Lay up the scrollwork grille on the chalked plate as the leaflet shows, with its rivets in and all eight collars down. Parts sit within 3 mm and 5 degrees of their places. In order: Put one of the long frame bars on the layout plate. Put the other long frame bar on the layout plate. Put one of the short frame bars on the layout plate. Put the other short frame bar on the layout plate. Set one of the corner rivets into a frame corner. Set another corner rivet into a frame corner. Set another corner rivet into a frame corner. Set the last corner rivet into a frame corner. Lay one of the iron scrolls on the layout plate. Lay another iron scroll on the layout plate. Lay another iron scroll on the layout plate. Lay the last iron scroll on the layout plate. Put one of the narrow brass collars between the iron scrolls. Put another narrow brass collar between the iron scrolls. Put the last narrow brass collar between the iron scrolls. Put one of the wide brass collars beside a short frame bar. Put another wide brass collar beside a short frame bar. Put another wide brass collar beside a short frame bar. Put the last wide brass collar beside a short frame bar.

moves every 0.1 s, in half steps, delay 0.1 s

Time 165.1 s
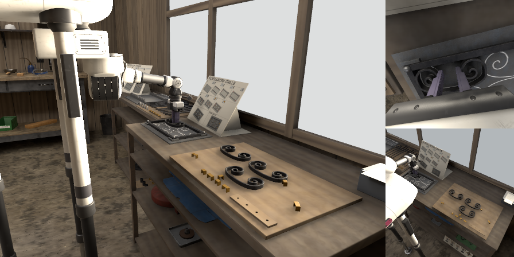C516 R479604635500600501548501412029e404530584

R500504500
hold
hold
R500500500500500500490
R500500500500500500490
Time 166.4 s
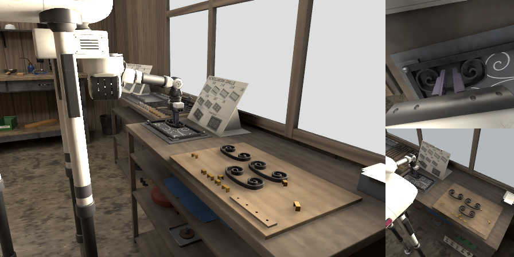C516 R479604635499600501548501412015e405530584

R503460496
R507450487
R521458462
R537472436
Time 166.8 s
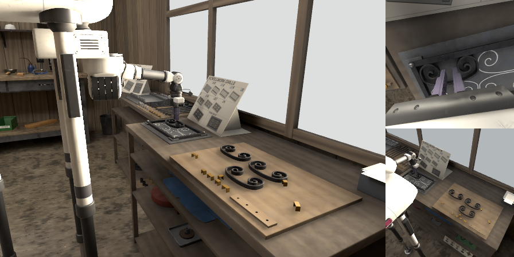C516 R480596634500600501548501412015e404526584

R550486414
R554494405
R557498401500502500500e517496502
R557500401e522502504
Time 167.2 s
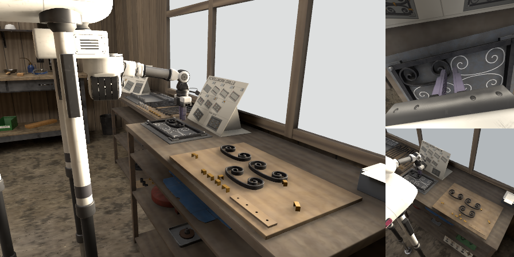C516 R490593616499600502548502412015e405522584

R557500401e530500505
R557500401
R557500401497500499500
R557500401
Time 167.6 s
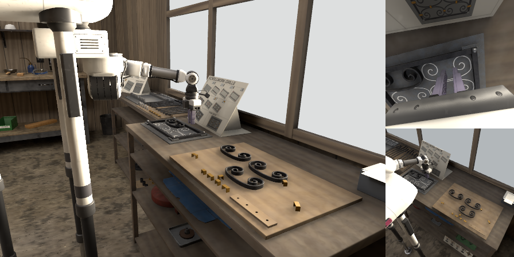C516 R502593595499600502547502412015e411522585

R555500402
R557500401
R557500401
R557500401498502501500
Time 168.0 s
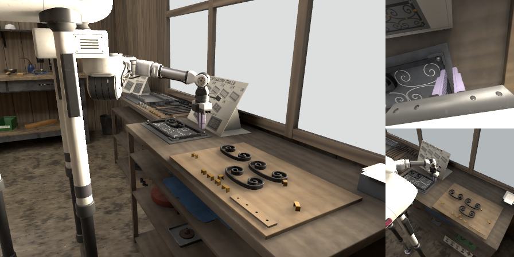C516 R514593574500600501547501412015e423521586

R555500402
R555500402
R555500402
R555500402
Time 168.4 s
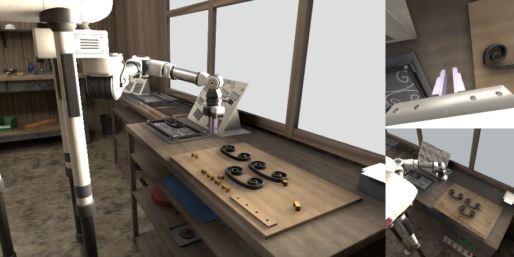C516 R526593553499600501547501412015e439520584

R556500404
R556500404
R553502407499502498500
R550502414
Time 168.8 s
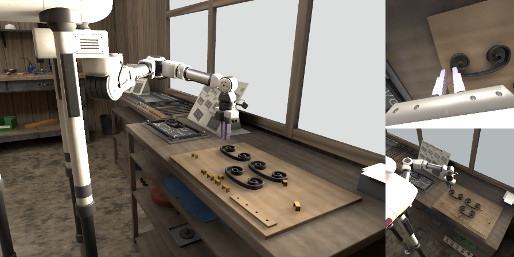C516 R538593533499600501547501412015e458520578

R540502430e563510465
R531502446e545514474
R519506468e528510484
R510508484
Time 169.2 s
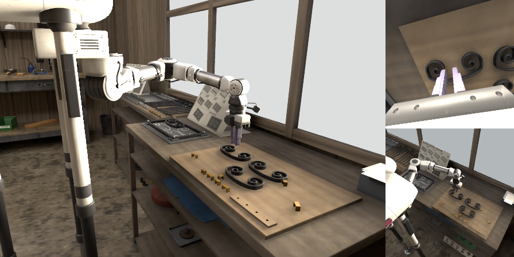C516 R545594519500600501546501411015e471522571

R504506495
R502502499
R500502500
hold
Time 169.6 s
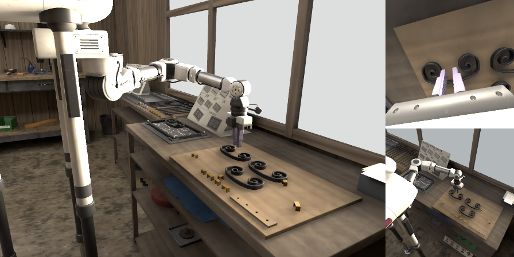C516 R546595518500600501546501411015e473523570

hold
hold
R500512500
R500524500
R500532500
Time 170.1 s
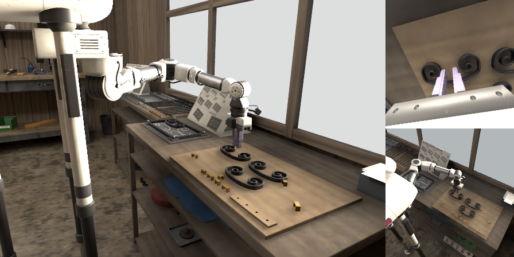C516 R546597518500600501546501411015e473524570

R499532498
R499524498
R500514500
R501506502
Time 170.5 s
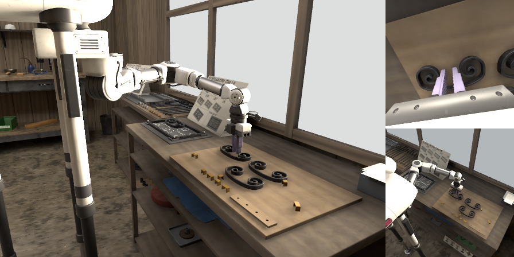C516 R546602517500600501546501411015e474527570

R500504500
hold
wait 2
R500502500500500500519
hold
